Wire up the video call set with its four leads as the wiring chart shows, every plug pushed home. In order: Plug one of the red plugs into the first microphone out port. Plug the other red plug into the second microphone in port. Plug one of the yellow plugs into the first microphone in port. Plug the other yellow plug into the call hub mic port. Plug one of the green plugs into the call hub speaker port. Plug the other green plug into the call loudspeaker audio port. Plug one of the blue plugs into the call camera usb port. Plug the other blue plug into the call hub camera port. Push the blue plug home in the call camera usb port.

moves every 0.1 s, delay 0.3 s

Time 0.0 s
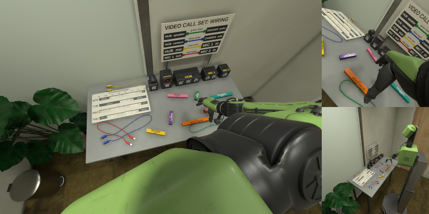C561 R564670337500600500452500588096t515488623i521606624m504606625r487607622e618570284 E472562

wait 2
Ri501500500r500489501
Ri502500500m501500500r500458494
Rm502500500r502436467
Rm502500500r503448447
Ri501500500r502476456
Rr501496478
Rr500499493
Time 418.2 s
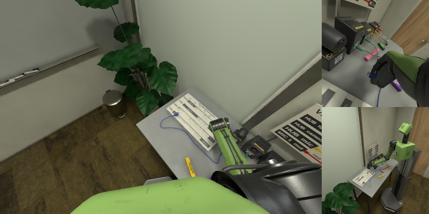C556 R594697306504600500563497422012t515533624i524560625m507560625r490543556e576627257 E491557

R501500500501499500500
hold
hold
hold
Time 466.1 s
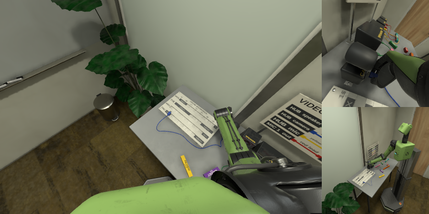C556 R602701329501599513564509423011t515533624i524559625m506560625r490543556e575623274 E491557

R503500502
R502500501
R502500500
R502499501
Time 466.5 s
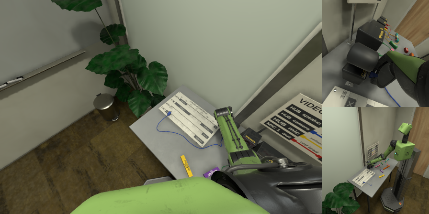C556 R602701329501599513564509424011t515533624i524559625m506560625r490543556e575623275 E491557

R501498501
R500498502500501500500
R500499502
R500500502500501500500
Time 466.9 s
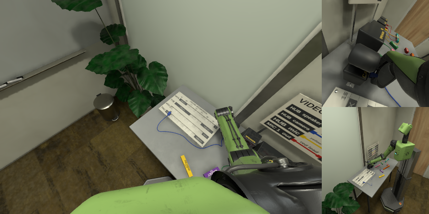C556 R603701330501599513564509424011t514533624i524558625m506560625r490543556e575622276 E491557

R501501502
R501500502
R501499502500501500500
hold
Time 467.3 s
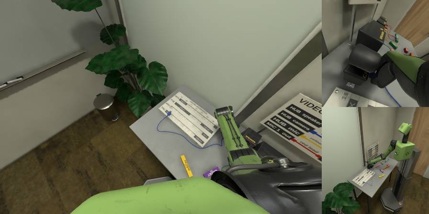C556 R603701330502599513563509423011t514533624i524559625m506560625r490543556e575622277 E491557

hold
R501499503t505535483i497483492m499481489
R502499503501501500500t506538480i496481491m499479488
R502499504501502500500t506539480i496480491
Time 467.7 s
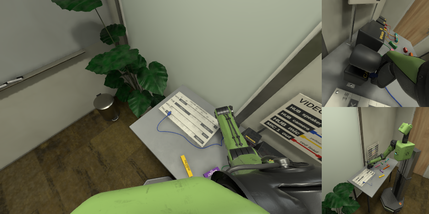C556 R603701330502599512562509422011t514533624i524558625m506560625r490543556e575622278 E491557

R502499505500502500500
R503499506500503500500t507538480
R503498507501503499500
R503498508501502500500
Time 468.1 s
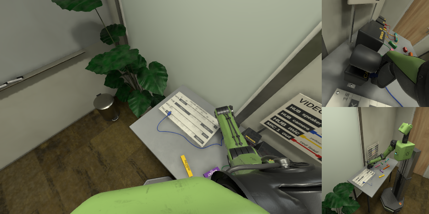C556 R603701331502599512560508421011t514533624i524558625m505560625r490543556e575621279 E491557

R503499508501501500500
hold
Rt509538480
hold
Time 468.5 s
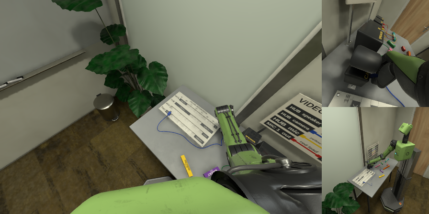C556 R604701331503599511558507419010t513534623i525558625m505560625r490543556e574621282 E491557

hold
R504498508
hold
R505498509t510539479i495480490
R505499509
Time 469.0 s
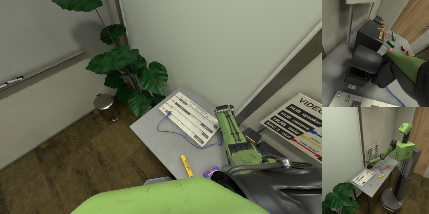C556 R604701331503599511557507418010t513534623i525558625m505560625r490543556e574621282 E491557

R505498510
R505497511t508539479i491484493m500480490
hold
R505498510
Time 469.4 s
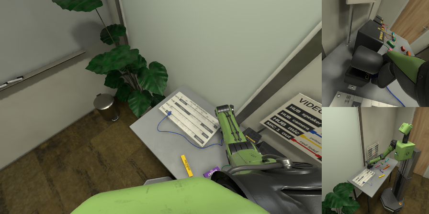C556 R604701332503599510557507418010t512533623i529556624m505560625r490543556e575620283 E491557

Ri496481491m505479489
hold
hold
hold
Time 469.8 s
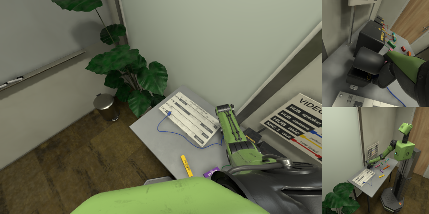C556 R605700332503599511557507418010t509534623i524558625m501561625r490543556e575620283 E491557

R503499510502500500500i493483492m495477488
Rm495479489
R502499510502501500500
R501499510501503500500i495482492m500477488
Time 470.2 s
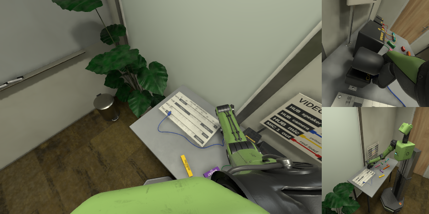C556 R605701332503599511557507418009t510535623i527557624m509562625r490543556e575620283 E491557

R500500509500504500500
R500500510500504500500
R501500511500504501500
R502500511500504500500
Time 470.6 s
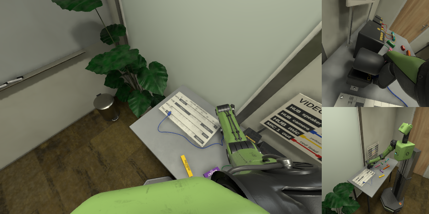C556 R605700332505599511554507416010t508534623i526557624m503561625r490543556e574620284 E491557

R502500512501503500500t511538480i493481491
R502499512t512538480i493482492
hold
R502500511
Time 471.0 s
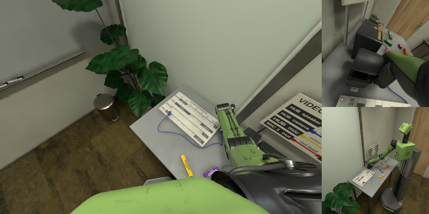C556 R605700333506599510549506413010t507535622i526557625m503562626r490543556e574618287 E491557

Ri498480490
hold
R502500511
hold
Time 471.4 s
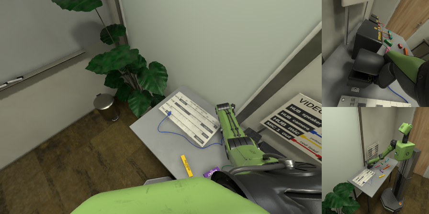C556 R605700332507599510549506413010t506535622i522559625m503562626r490543556e574619286 E491557

hold
R503501512
R503501512501501502500
R504501513
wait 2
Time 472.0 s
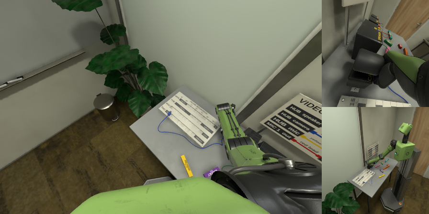C556 R605700332506599510549506413010t506535622i523558624m503562626r490543556e574618287 E491557

R505501514
hold
hold
R503501512501499502500
R502500510501496502500
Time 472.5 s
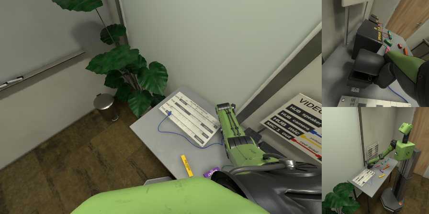C556 R606700333506599510549506413010t506535622i523558624m503562626r490543556e574618287 E491557

R501500509501495502500
R500500507502494502500
R499500506502493502500
R498500504502494502500
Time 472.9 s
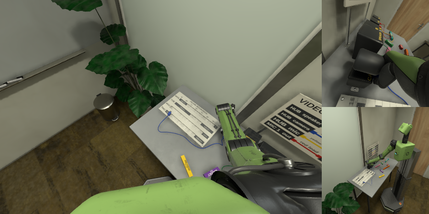C556 R605700332505599510553506415010t507535622i523558625m503562625r490543556e574620284 E491557

R498500504501495501500t511538479i497480491m502479489
R498500504501497501500
R497500504
hold
